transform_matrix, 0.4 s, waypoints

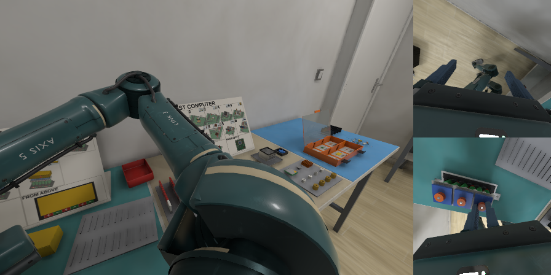R 362 -103 104, 0 0 -100, -31 -95 0, 17. L 141 469 140, 0 0 -100, 87 -50 0, 110. Base. Head -74 26. Camera 54 -88 441, 24 -87 -44, -96 -27 0
right matrix: 0.952 -0.306 0.000 0.362 -0.306 -0.952 0.003 -0.103 -0.001 -0.003 -1.000 0.104; gripper: 0.017
left matrix: 0.500 0.866 -0.003 0.141 0.866 -0.500 0.001 0.469 -0.001 -0.003 -1.000 0.140; gripper: 0.110
base: 0.000 0.000 0.000
head: -1.300 0.451

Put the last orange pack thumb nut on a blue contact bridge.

right matrix: 0.344 -0.939 -0.001 0.364 -0.939 -0.344 -0.003 -0.102 0.003 0.002 -1.000 0.102; gripper: 0.009
base: 0.000 0.000 -0.001
head: -1.285 0.451
